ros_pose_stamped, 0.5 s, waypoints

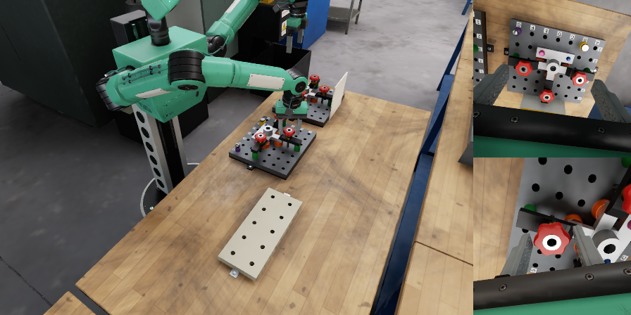R 594 126 109, 0 0 -100, -80 -60 0, 55. L 387 453 285, 0 -1 -100, -18 98 0, 110. Base. Camera 1070 -684 824, -50 54 -67, 75 66 -4
right_pose: {position: {x: 0.5938, y: 0.1263, z: 0.1089}, orientation: {x: 0.893, y: -0.449, z: -0.001, w: 0.001}}
right_gripper: {position: 0.0547}
left_pose: {position: {x: 0.3865, y: 0.4530, z: 0.2854}, orientation: {x: 0.090, y: -0.996, z: 0.003, w: 0.002}}
left_gripper: {position: 0.1100}
base: {forward: 0.0000, left: 0.0000, turn_left: 0.000}

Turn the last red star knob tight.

right_pose: {position: {x: 0.5937, y: 0.1266, z: 0.1091}, orientation: {x: 0.996, y: 0.086, z: 0.000, w: -0.001}}
left_pose: {position: {x: 0.3863, y: 0.4533, z: 0.2854}, orientation: {x: 0.090, y: -0.996, z: 0.003, w: 0.002}}
base: {forward: 0.0000, left: -0.0002, turn_left: 0.000}
